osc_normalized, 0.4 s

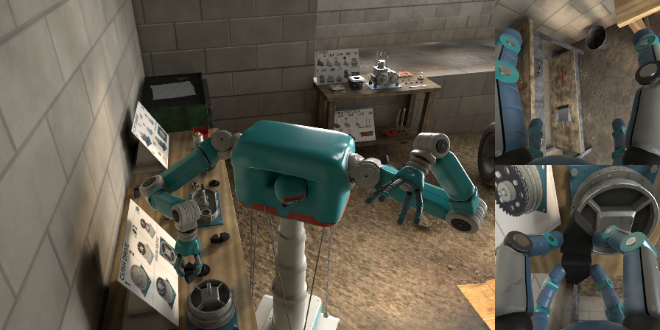R 474 -200 197, 16 2 -99, 25 97 6, 42, tips 0 -27 122, 28 0 122, 0 28 122, -28 0 122. L 319 377 499, 73 -31 -61, -47 -87 -13, 126, tips 0 73 123, 73 0 123, 0 -73 123, -73 0 123. Base. Camera 1219 385 1161, -77 -37 -52, -41 91 -3

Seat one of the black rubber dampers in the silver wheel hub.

[0.128, 0.129, -0.075, -0.019, 0.217, 0.036, 0.57, 0.000, 0.000, 0.000, 0.000, 0.000, 0.000, 0.000, 0.000, 0.000, 0.000, 0.000, 0.000, 0.000, 0.000, 0.000, 0.000, 0.000, 0.000, -1.00, 0.000, 0.000, 0.000, 0.000, 0.000, 0.000, 0.000, 0.000, 0.000, 0.000, 0.000, 0.000, 0.000, 0.000, 0.000]
